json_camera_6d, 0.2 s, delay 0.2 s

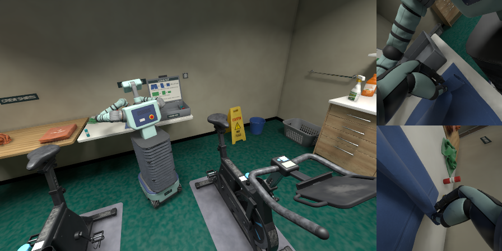R -749 -227 2212, -1 62 79, -99 8 -7, 0, tips 11 34 103, 18 47 105, 2 47 105. L -618 -125 1841, 10 88 46, -93 25 -28, 0, tips 15 -37 103, 18 -49 106, 3 -42 104. Base. Camera 822, -8 -89 -46
{"right": {"position": [-0.749, -0.227, 2.212], "rotation": [0.101, 0.783, -0.613, -0.995, 0.076, -0.066], "gripper": 0.000, "thumb": [0.011, 0.034, 0.103], "index": [0.018, 0.047, 0.105], "middle": [0.002, 0.047, 0.105]}, "left": {"position": [-0.618, -0.125, 1.841], "rotation": [0.360, 0.394, -0.846, -0.927, 0.251, -0.278], "gripper": 0.000, "thumb": [0.015, -0.037, 0.103], "index": [0.018, -0.049, 0.106], "middle": [0.003, -0.042, 0.104]}, "base": [0.000, 0.000, 0.000]}

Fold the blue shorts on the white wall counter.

{"right": {"position": [-0.737, -0.221, 2.220], "rotation": [0.116, 0.785, -0.608, -0.993, 0.081, -0.084], "gripper": 0.000, "thumb": [0.017, 0.063, 0.087], "index": [0.016, 0.025, 0.094], "middle": [0.004, 0.035, 0.099]}, "left": {"position": [-0.579, -0.113, 1.862], "rotation": [0.337, 0.408, -0.849, -0.935, 0.250, -0.251], "gripper": 0.000, "thumb": [0.017, -0.064, 0.087], "index": [0.016, -0.025, 0.093], "middle": [0.004, -0.033, 0.099]}, "base": [0.000, 0.000, 0.000]}
